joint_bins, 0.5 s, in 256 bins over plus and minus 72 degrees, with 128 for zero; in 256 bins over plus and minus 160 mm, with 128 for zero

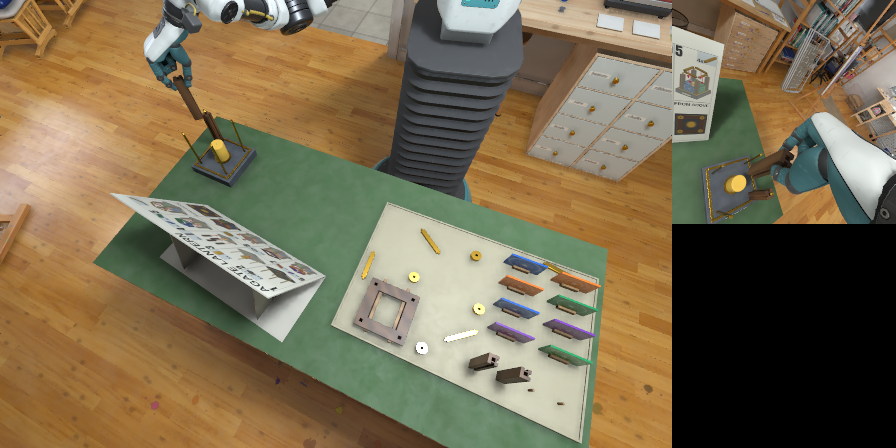R joints 38 61 86 28 -98 42, 442 -657 315, 0 -1 -100, 53 -85 1, 5, tips 16 33 124, 16 61 125, 6 45 63, -10 43 56, -22 42 51. Torso joints 352. Base. Camera 990 -141 823, -45 -14 -88, -22 97 -4

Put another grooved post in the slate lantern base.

125 136 126 166 150 82 0 128 128 128 128 128 128 128 128 128 128 128 128 128 128 128 128 128 128 128
